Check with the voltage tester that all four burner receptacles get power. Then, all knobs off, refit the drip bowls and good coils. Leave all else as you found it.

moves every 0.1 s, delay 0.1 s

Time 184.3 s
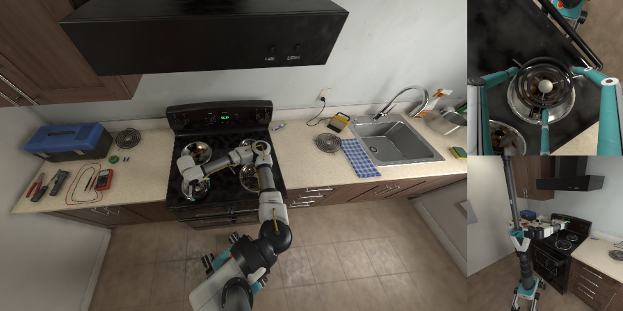C556 R442736347499600500404499471131t500430699i562537700m438536700e533664363 E464556

R492500510e495499500
R492499508e495498500
R493498507e496498500
R496498505e499499500
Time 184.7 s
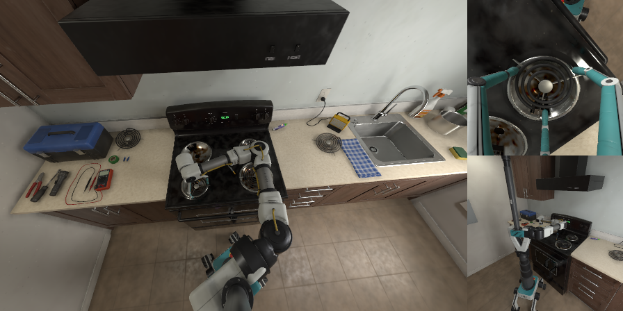C556 R440737351499600500404499471131t500430699i562537700m438536700e531664363 E464556

R498498502
hold
hold
R498498501t500527501i467480500m534480500
R496498505t500542498i449470495m552469494
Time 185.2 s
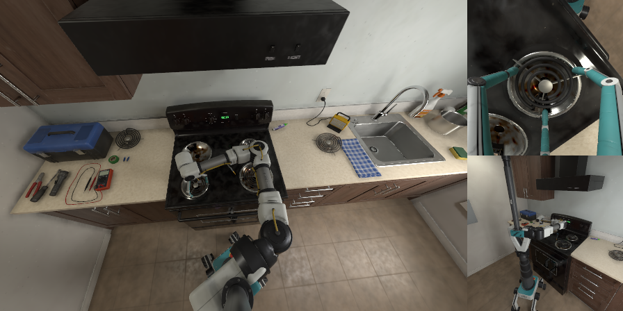C556 R439737352499600500404499471131t500430699i562537700m438536700e530664363 E464556

R494499507t500546496i443466492m557466491
R493499508t500546496m558465491
R493499507i443465492
R493499507
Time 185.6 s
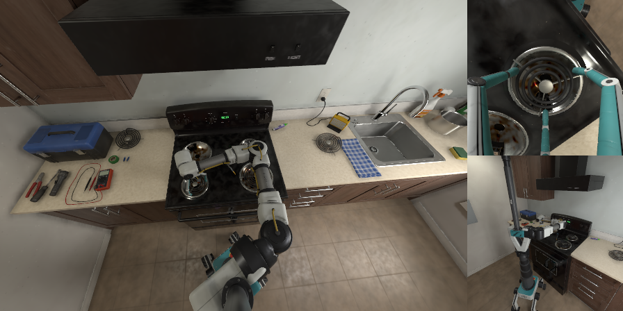C556 R437737355499600500404499471129t500431699i562537699m438536700e529664363 E464556

R492499509
R492499510i442467492m556466492
R492499510i440469492m553467492
R494499508i439468492m554468491
